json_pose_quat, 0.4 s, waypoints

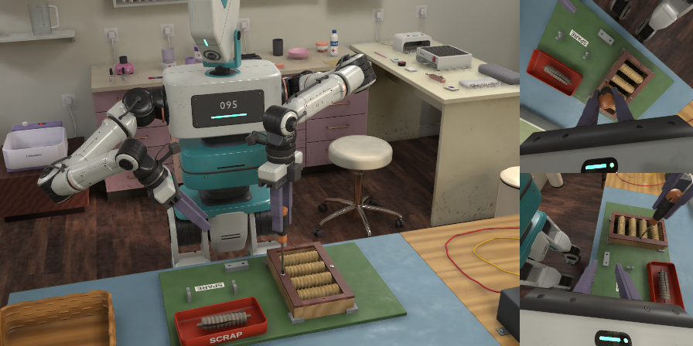R 380 -115 167, -2 61 -79, 100 3 0, 43. L 505 59 205, 0 0 -100, -72 69 0, 29. Base. Camera 1748 -248 927, -89 18 -42, 21 98 -3
{"right": {"position": [0.380, -0.115, 0.167], "rotation": [0.233, -0.659, -0.678, -0.227], "gripper": 0.043}, "left": {"position": [0.505, 0.059, 0.205], "rotation": [0.001, -0.391, 0.920, 0.001], "gripper": 0.029}, "base": [0.000, 0.000, 0.000]}

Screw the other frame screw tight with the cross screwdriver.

{"left": {"position": [0.505, 0.060, 0.200], "rotation": [-0.002, -0.056, 0.998, -0.001], "gripper": 0.000}}
